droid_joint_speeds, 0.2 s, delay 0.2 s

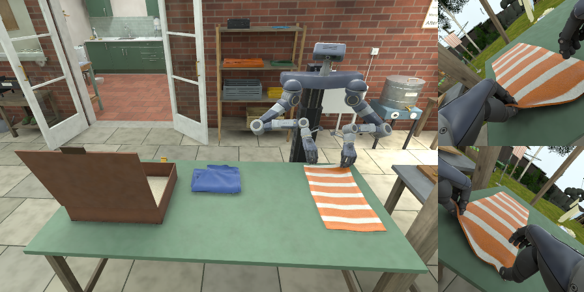R joints 62 51 -114 131 6 -77 71, 388 -95 868, 14 12 -98, 98 9 16, 57, tips 15 11 124, 21 83 126, 4 83 125, -13 84 122, -28 86 109. L joints 61 46 -110 123 6 -72 63, 417 86 847, 13 -12 -98, -98 12 -15, 0, tips 16 -40 125, 22 -52 126, 4 -51 126, -13 -47 122, -27 -49 110. Torso joints 550. Base. Camera 1671 -611 1744, -85 -5 -52, -5 100 -2

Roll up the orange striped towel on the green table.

[0.01, 0.00, -0.01, 0.01, -0.01, 0.00, 0.00, 0.38, 0.000, 0.000, 0.000, 0.000, 0.000, 0.000, 0.000, 0.000, 0.000, 0.000, 0.000, 0.000, -0.001, 0.009, -0.001, -0.10, 0.04, 0.19, 0.07, 0.13, -0.14, -0.05, 1.00, 0.000, 0.000, 0.000, 0.000, 0.000, 0.000, 0.000, 0.000, 0.000, 0.000, 0.000, 0.000, 0.000, 0.000, 0.000, 0.000, 0.000, 0.000, 0.00]
